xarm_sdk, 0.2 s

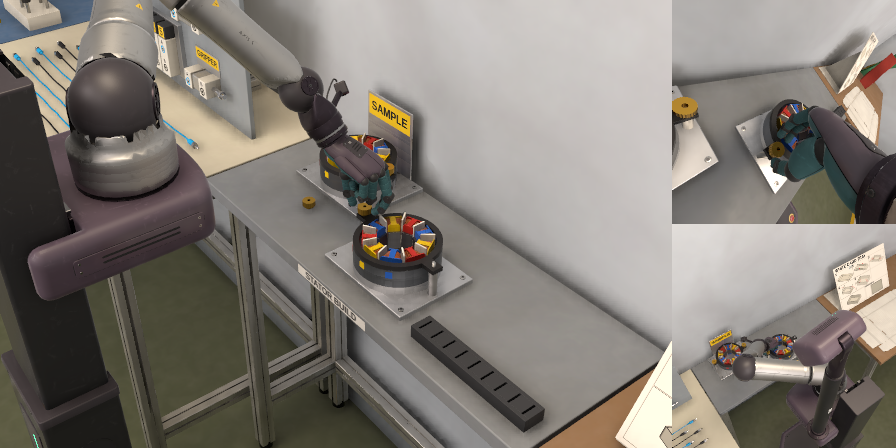R 490 37 946, -1 1 -100, 48 -87 -1, 32, tips 15 23 124, 23 71 126, 6 70 125, -10 40 66, -21 39 59. Base. Camera -268 -969 1806, 46 67 -58, 81 -58 -2
arm.set_servo_cartesian([489.7, 36.9, 946.0, -179.3, 0.5, 29.0])
arm.set_gripper_position(288)
arm.move_thumb(15.1, 23.0, 124.3)
arm.move_index(23.3, 70.8, 125.6)
arm.move_middle(6.1, 70.2, 125.5)
arm.move_ring(-10.0, 40.2, 66.1)
arm.move_little(-21.1, 38.8, 59.3)
base.move(0.0, 0.0, 0.0)

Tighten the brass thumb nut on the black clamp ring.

arm.set_servo_cartesian([489.7, 36.6, 946.8, -180.0, 0.5, 63.4])
arm.set_gripper_position(292)
arm.move_thumb(15.0, 22.8, 124.3)
arm.move_middle(6.1, 70.1, 125.6)
arm.move_ring(-10.1, 39.7, 65.5)
arm.move_little(-20.8, 38.6, 59.2)
